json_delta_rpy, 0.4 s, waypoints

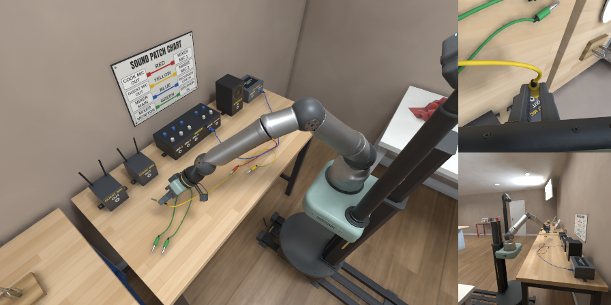R 523 603 114, 40 66 -64, -25 75 62, 12. Base. Camera 55 799 878, 42 -52 -74, -77 -63 1

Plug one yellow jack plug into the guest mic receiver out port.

{"arm": {"position": {"x": 0.4, "y": -0.6, "z": 0.3}, "rotation": {"roll": 0.1, "pitch": 0.0, "yaw": 0.0}, "grip": 0.00}, "base": {"forward": 78.5, "left": -0.2, "turn_left": 0.0}}
